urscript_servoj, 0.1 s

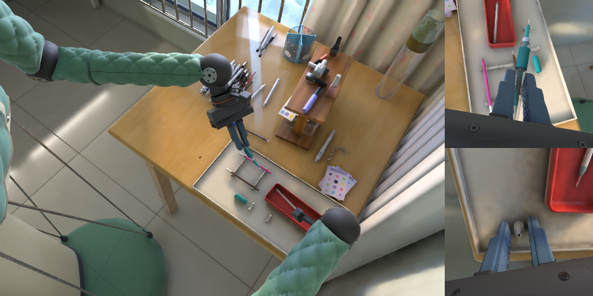R joints 20 24 -35 85 31 -89 72, 724 -219 770, 0 0 -100, 68 74 0, 22. L joints 2 24 -23 111 55 -71 131, 605 76 904, 18 -68 -71, -97 -25 0, 11. Torso joints 934. Base. Camera 417 -333 1682, 15 46 -87, 96 -28 2
servoj([0.3540, 0.4227, -0.6134, 1.4797, 0.5378, -1.5493, 1.2488]) # right
rq_move(205) # right
servoj([0.0318, 0.4103, -0.3951, 1.9367, 0.9685, -1.2340, 2.2920]) # left
rq_move(230) # left
set_torso([0.934])
set_base([0.000, 0.000, 0.0000])

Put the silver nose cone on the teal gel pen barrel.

servoj([0.3540, 0.4223, -0.6137, 1.4810, 0.5380, -1.5511, 1.2497]) # right
rq_move(255) # right
rq_move(255) # left
set_base([0.000, 0.000, -0.0002])
